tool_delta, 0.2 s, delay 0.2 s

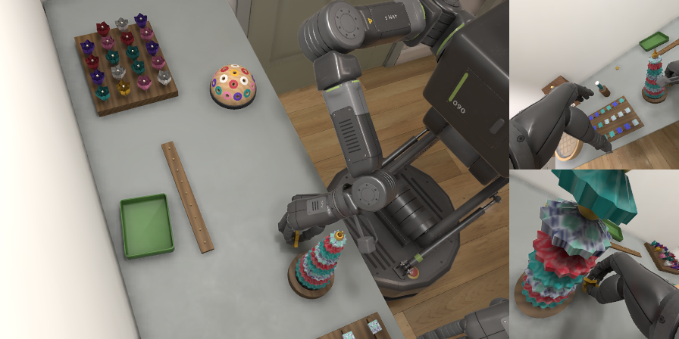R 179 941 346, -5 99 -9, -100 -5 3, 3, tips 15 38 124, 24 57 125, 6 55 125, -10 40 60, -21 40 54. L 364 685 118, -3 100 8, 92 0 39, 96, tips 15 12 123, 21 -106 124, 4 -106 125, -13 -107 122, -28 -104 102. Camera 978, 8 88 47, 100 -9 0

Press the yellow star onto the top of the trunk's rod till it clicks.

R502501479500500500497t501511496i499494498m500494497r500501497l500501497 L500500500
